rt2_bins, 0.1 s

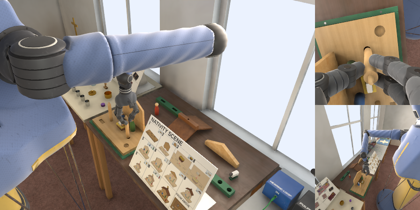R 538 -27 160, -2 2 -100, -88 48 3, 6, tips 0 -15 176, 15 11 178, -15 16 178. Base. Camera -199 -813 1048, 63 49 -60, 61 -79 -1

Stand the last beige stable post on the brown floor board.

0 128 128 126 127 127 128 255 128 128 128 128 128 128 128 128 128 128 128 128
